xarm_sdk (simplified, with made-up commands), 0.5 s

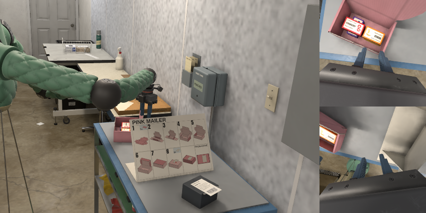R 816 -62 251, 0 2 -100, 57 -82 -1, 37. L 673 175 154, 51 8 -85, 3 -100 -8, 36. Base. Camera 401 -1734 893, 27 91 -33, 96 -26 6
right.set_servo_cartesian([816.3, -62.1, 251.4, -179.2, -0.3, 35.1])
right.set_gripper_position(288)
left.set_servo_cartesian([673.3, 175.5, 154.1, -174.8, -31.0, -1.1])
left.set_gripper_position(274)
base.move(0.0, 0.0, 0.0)

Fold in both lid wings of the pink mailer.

right.set_servo_cartesian([822.4, -23.2, 245.6, -177.3, -1.5, 48.0])
right.set_gripper_position(272)
left.set_servo_cartesian([725.4, 253.4, 187.5, -170.7, -18.6, -31.5])
left.set_gripper_position(270)
base.move(0.0, -0.1, 0.0)
